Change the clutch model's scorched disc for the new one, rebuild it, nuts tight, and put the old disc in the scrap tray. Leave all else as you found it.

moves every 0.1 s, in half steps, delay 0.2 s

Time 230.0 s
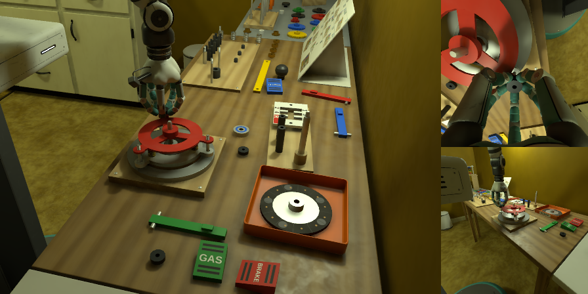C534 R464626479500600500522500597024t500481645i518494646m513515646r489516645l481493646e415475463

R500496498500604500500
R500496498500604500500i487504493m488490492
R500496498502604498500
R500496498502604498500
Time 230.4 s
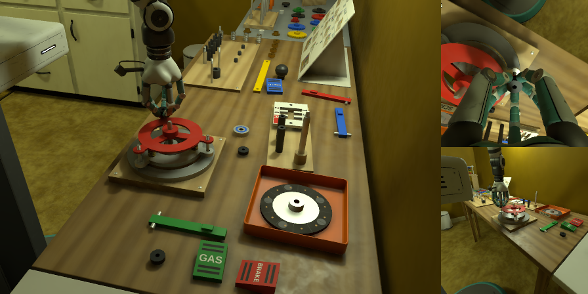C534 R463626479500600500585500552023t500481645i518494646m513515646r489516645l481493646e415475463

R500496498500604500500
R500496498500604500500
R500496498500604500500
R500496498500604500500
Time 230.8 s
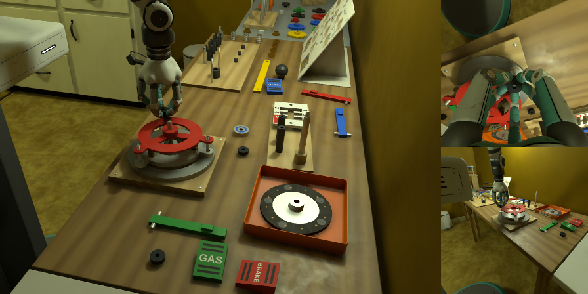C534 R464626479500600500599500486023t500481645i518494646m513515646r488516645l481493646e415475463

R500496498500604498500
R500496498500604498500
R500496498500604500500
R500496496500604500500
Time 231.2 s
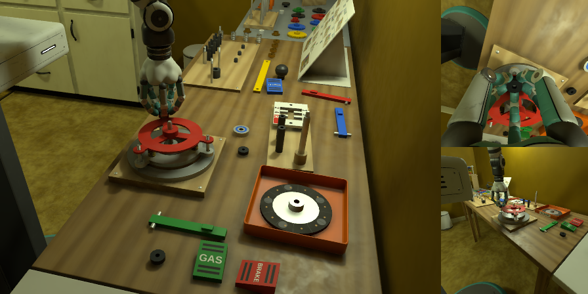C534 R464626479500600500551500414023t500481645i518494646m512515646r488516645l481493646e415475463

R498496496500604498500
R498496498500604498500
R498496498500604500500
R498496498500604500500
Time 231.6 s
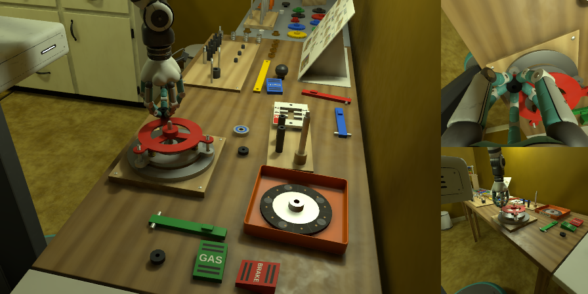C534 R464626479500600500474500403023t500481645i518494646m512515646r488516645l481493646e415475463

R498496498500604500500
R498496498500600500500t500509496i488504494m488491493
R498496498500568500500
R498496498500526498500
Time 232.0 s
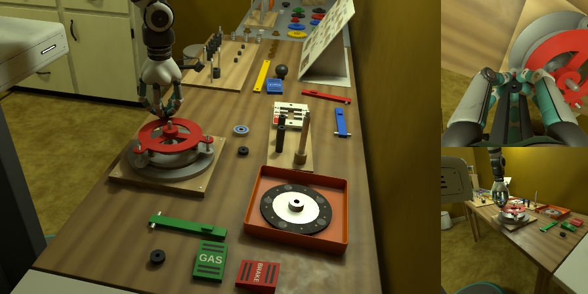C534 R464626479500600500419500442023t500481645i518494646m512515646r488516645l481493646e415476463

Rt500506497i492502496m491493495r505493496l510504495
R498496498500500500500t500505497i492501496l509504495
Rm491493495
Rt500505498i493501497m492494496r505494497l508504496
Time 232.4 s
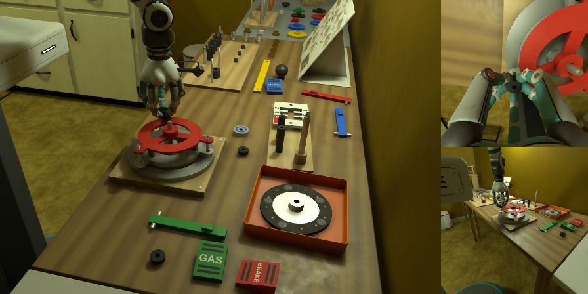C534 R464626479500600500412500452024t500481646i518494646m512516647r487516646l480493646e415475463

Rt500502499i497501498m497498498r502497498l504502498
R498496500500498500500t500500501i501500500m501500500r500500499l501500500
R498498500500496500500t500499500r500501500l500499500
R498498498500490500500m500501500l499500500
R498498498500458500500t500499500i501499500r500501500
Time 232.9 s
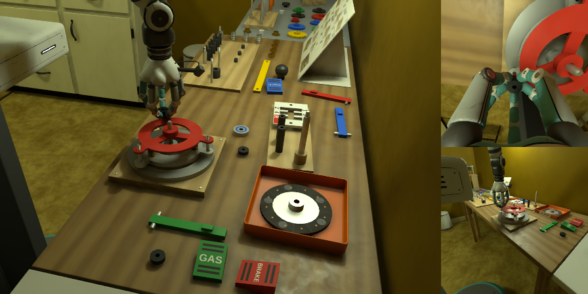C534 R464626479500600500414500449027t500479646i520494646m513517647r487518646l479492647e415475463

R498498498500422500500t500498500i502499500m501502500r499502500l498500500
R496498498500402500500t500497499i503499499r498503499l497499499
R496498498500396500500t500498500i502499500m502502500
R498498498500396500500t500499500r499501500l499500500
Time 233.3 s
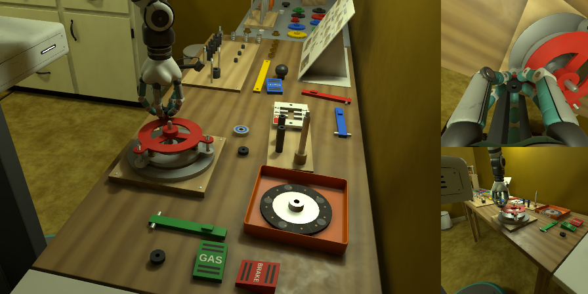C534 R464626479500600500449500414031t500477646i521493646m514519647r485520646l477492646e415475463

R498498500500396500500t500499501i502499501m501502500r500500501
R498498500500396500500t500498501l500500501
R498498498500396500500
R498498498502396500500l499500500
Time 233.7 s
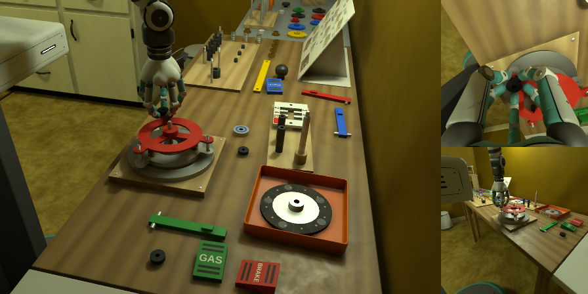C534 R464626479500600500525500403034t500476646i523493646m515520647r485521646l476492646e415475463

R498498498502396500500t500499500
R498498498500398500500i501500500r500501500
R498498498500398500500
R498498500500396500500
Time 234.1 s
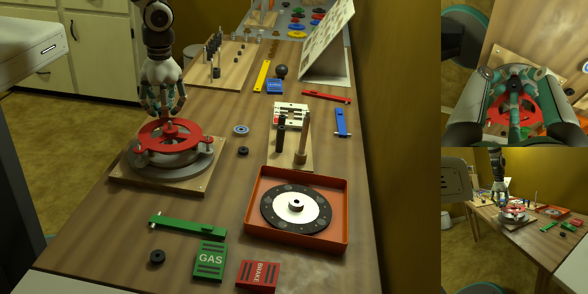C534 R464626479500600500587500450036t500474647i524492647m515521647r485521646l475492646e415475463

R498498498500396500500
R498498498500396500500
R498498498500396500500
R498498498500396498500
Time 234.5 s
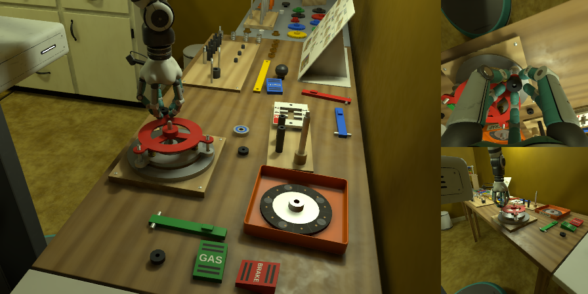C534 R464626479500600500593500536036t500474647i525492647m515521647r485521646l475492646e415475463

R498498500500396498500
R498498500500396500500
R498498498500396500500
R498498498500396500500
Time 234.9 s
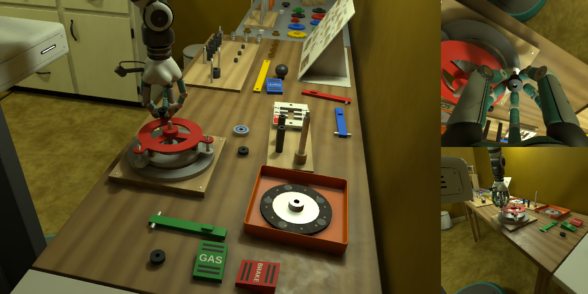C534 R464626479500600500539500592036t500474647i525492647m515521647r485521646l475492646e415475463

R496498498500396500500
R496498498500398500500
R498498498500398498500
R498498500500396498500
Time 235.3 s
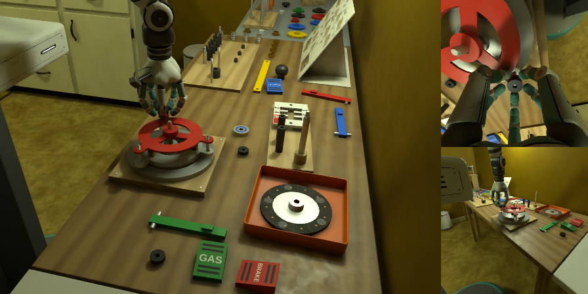C534 R464626479500600500471500596036t500474647i525492647m515521647r485521646l475492646e415475463

R498498500500396500500
R498498498500396500500
R498498498500396500500
R498498498500396500500
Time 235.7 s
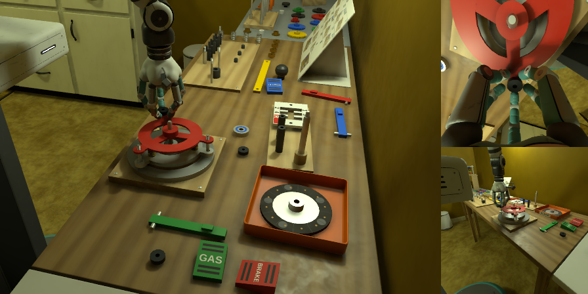C534 R464626479500600500407500537036t500474647i525492647m515521647r485521646l475492646e415475463

R498498498500416500500
R498498498500458498500
hold
R498498500500500500500
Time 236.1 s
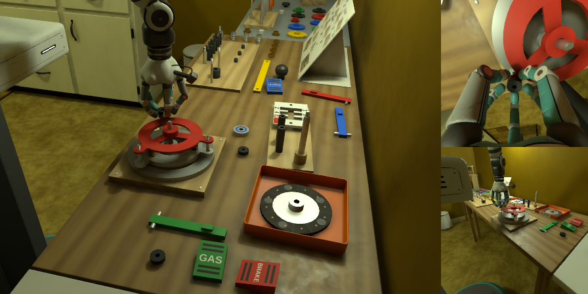C534 R464626479500600500401500490036t500474647i525492647m515521647r485521646l475492646e415475463

hold
hold
Rt500503500i497501500m498497500r501498500l503501500
R496498498500502500500t500505500i495501500m497495500r503496500l504502500
R496498498500506500500t500505500i495501500m496495500l504502500
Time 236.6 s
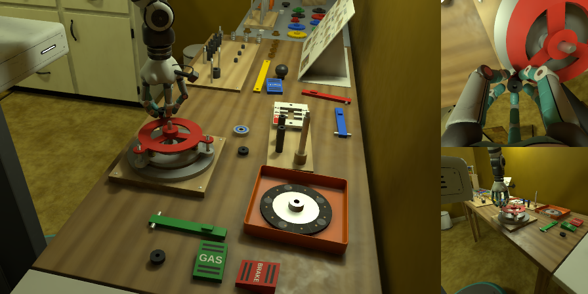C534 R464626479500600500401500490035t500475647i524492647m515520647r485521646l476492646e415475463

R498498498500514500500t500505500i495501500m497496499r503496500l505502500
R498498498500548500500t500501500i499500500r500499500l501500500
R498498498500584500500t500504498i495502497m496494496r503495497l505501497
R498498498500600498500t500507496i490504494m492491494r506491494l509502495
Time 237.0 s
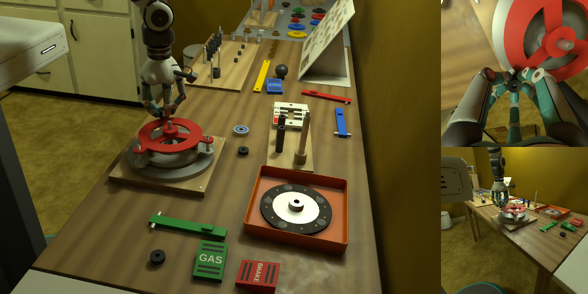C534 R464626479500600500400500500027t500480647i520493647m512517647r487518647l479494647e415475463

R498498500500604498500t500509495i487506492m490488492r508488492l513503493
R500498500502604500500t500509495i487506493m490488492r508487492l514503493
R500498500502604500500r508488493l513503493
R500496500500604500500
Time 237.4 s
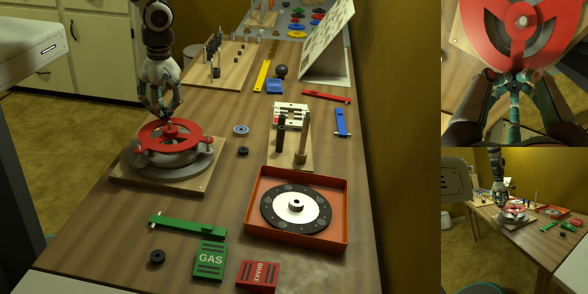C534 R464626479500600500435500576024t500481646i518493646m512515646r488517646l481494646e415475463

R500496500500604500500
R500496498500604500500
R500496498500604498500
R500496498500604498500
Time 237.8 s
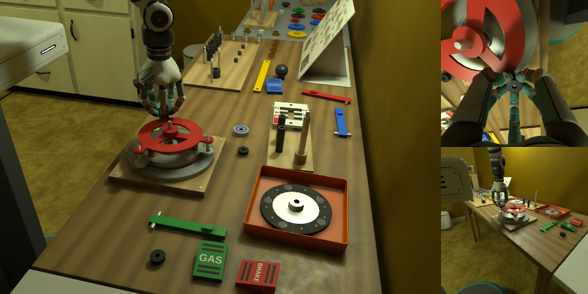C534 R464627479500600500498500600024t500481646i518493646m512515646r488517646l481494645e415476463

R500496498500604500500i488507493m489489492
R500496498500604500500
R500496498500604500500
R500496498500604498500
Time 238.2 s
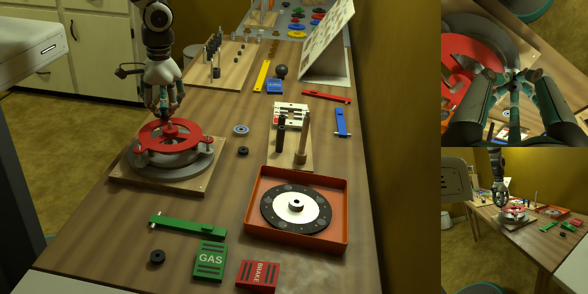C534 R464627479500600500570500571024t500481646i518493646m512515646r488517646l481494645e415476463

R500496498500604498500
R500496498502604500500
R500496498502604500500i488508493l512502494
R500496498500604500500
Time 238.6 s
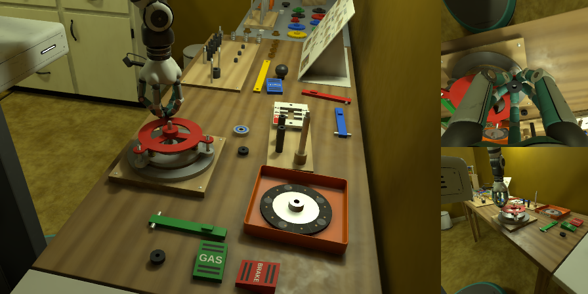C534 R464627479500600500600500500024t500481646i518493646m512515646r488517646l481494645e415476463

R500496498500604500500
R500496498500604500500
R498496496500604500500
R498496498500604500500
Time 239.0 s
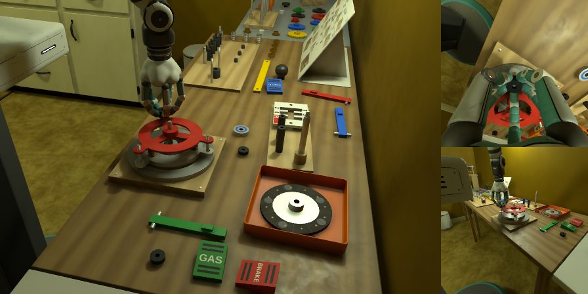C534 R464627479500600500570500428024t500480646i518493646m511515646r487516646l481494646e415476463

R498496498500604500500
R498496498500604500500
R498496498500604500500m491489493r510489493l513504493
R498498498500604500500
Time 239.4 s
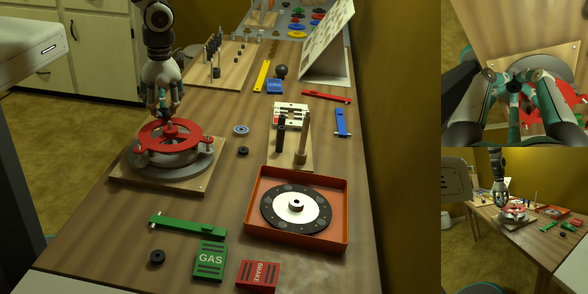C534 R464627479500600500498500400024t500480646i518494646m511515646r487516646l481493646e415476463

R498498498500604500500
R498496498500604500500
R498496498500576500500
R498496500500534498500
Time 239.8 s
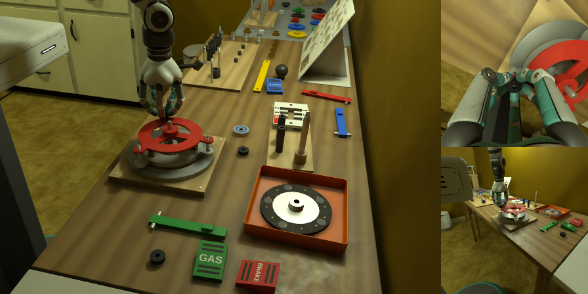C534 R464627479500600500427500432024t500481646i518494646m511516646r487517646l481494646e415476463

Rt500507496i491507494m492490493r509490493l511503494
R498496498500500500500t500506497i493506496m493492495r507492495l508502496
hold
Rt500505497m494492495
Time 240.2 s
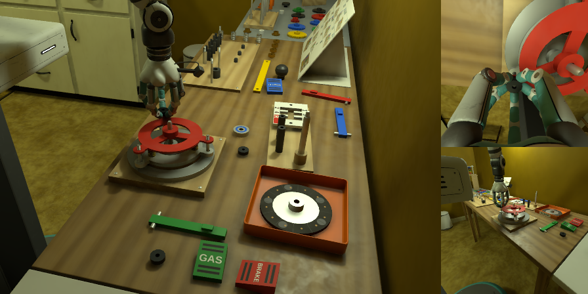C534 R464627479500600500412500452024t500481646i518494646m511516647r488517646l481494646e415476463

Rt500503499i497503498m497496498r503496498l504501498
R498498500500498500500t500501500i499500500m499500500r500499500l501500500
R498498500500496500500t500499500i501500500m500501500r500501500l499500500
R498498498500494500500
R498498498500466500500t500499499i501500499m500500499r500501499
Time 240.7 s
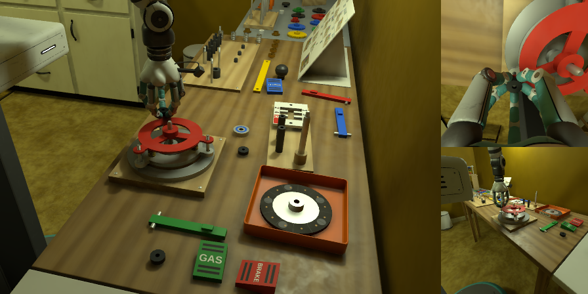C534 R464627479500600500413500451026t500480646i519493646m512517647r487518647l480494646e415476463

R498498498500428500500t500498500i502500500m501501500r499501500l499499500
R498498498500404498500t500496500i503499500m503502500r498503500l497499500
R496498500500396498500m503502499r499502500l496499499
R496498500500396500500t500499500m501501499r500501500
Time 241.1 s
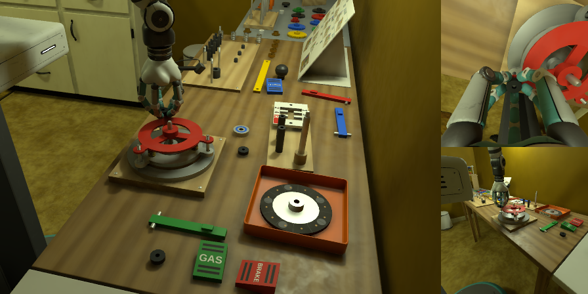C534 R464627479500600500437500422030t500478646i521493646m512518647r486519646l478493646e415476463

R498498498500398500500i502499500m501502500l499500500
R498498498500398500500t500499500l500500501
R498498498500396500500r499500500
R498498498500396500500
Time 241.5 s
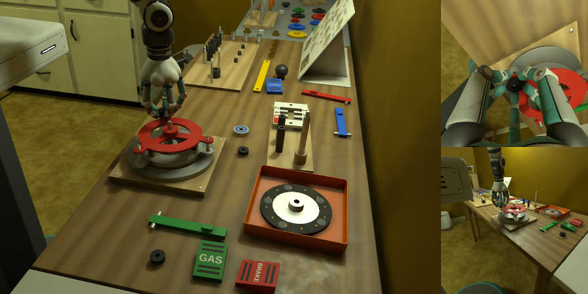C534 R464626479500600500511500401034t500476646i523492646m514520646r485521646l475492646e415475463

R498498498500396500500
R498498498500396500500
R498498498500396500500
R498498500500396500500
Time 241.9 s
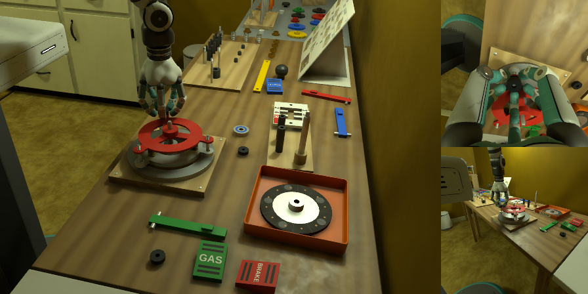C534 R464626479500600500579500439036t500474646i524492646m515521646r485521646l475492646e415475463

R498498500500398500500
R498498498500398500500
R498498498500396500500
R498498498500396500500
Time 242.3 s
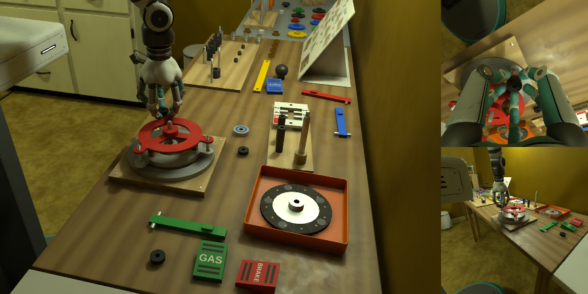C534 R464626479500600500599500513036t500474646i524492646m515521646r484521646l475492646e415475463

R498498498500396500500
R498498498500396500500
R498498500500396498500
R498498500500398498500
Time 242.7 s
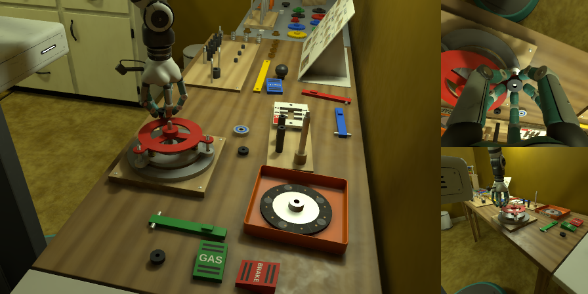C534 R464626479500600500560500580036t500474646i524492646m515521646r484521646l475492646e415476463

R498498498500424500500
R498498498500466500500
hold
hold
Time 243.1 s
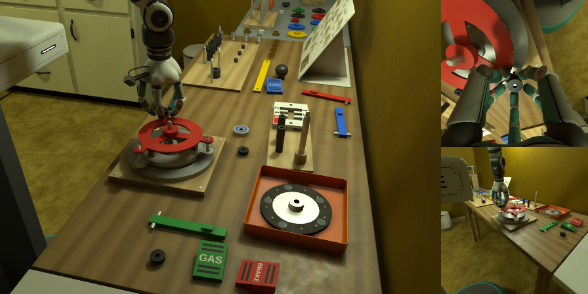C534 R464626479500600500500500600036t500474646i524492646m515521646r484521646l475492646e415476463

R496498498500502500500t500501500i499500500m499498500r501499500l502500500
R498498498500504500500t500504500i496501500m497496500r503496500l504501500
R498498498500506500500l504501500
R498498500500514500500t500504500i496502500m497496500r503496500l504501500
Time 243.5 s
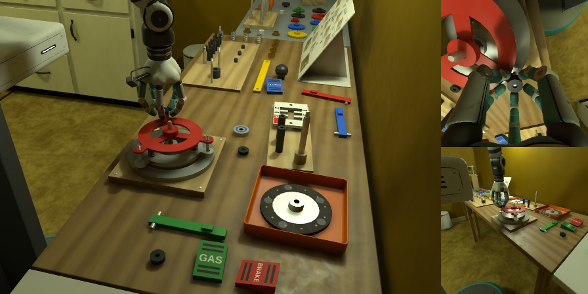C534 R464626479500600500501500600034t500475646i524492646m514520647r485520646l476493646e415475463

R498498500500548500500t500504501i496502501m500499500r503496500l504501500
R498500498500584500500t500499500i500501500m499498499r501499499l501500500
R498500498500600500500t500504497i494502496m495494496r504494496l506502497
R498500498500602500500t500508495i488504493m491489493r506489493l511503494
